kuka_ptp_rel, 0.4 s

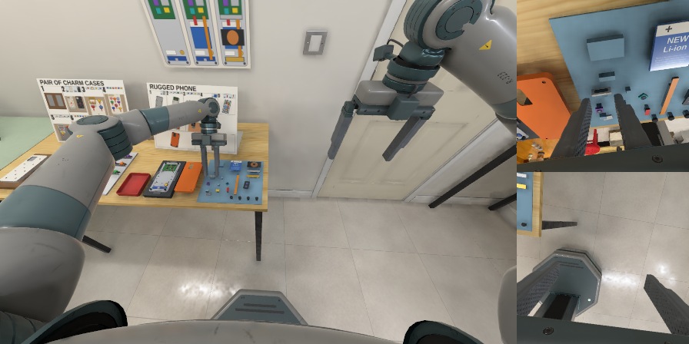R joints 91 46 -59 123 -71 115 -98, 467 -235 1088, 0 0 -100, 0 -100 0, 128. L joints 82 28 -93 67 -73 105 -139, 601 225 835, -54 -1 -84, 1 -100 0, 35. Torso joints 659. Base. Camera 135 3 1382, 66 3 -75, 5 -100 0

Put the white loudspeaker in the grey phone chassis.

R: PTP_REL {A1 0.17, A2 -0.04, A3 0.06, A4 -0.16, A5 0.16, A6 0.11, A7 -0.03}
L: PTP_REL {A1 0.70, A2 -0.57, A3 -2.87, A4 -0.94, A5 1.64, A6 -1.45, A7 -0.99}
SET_torso({t1 -1.8})
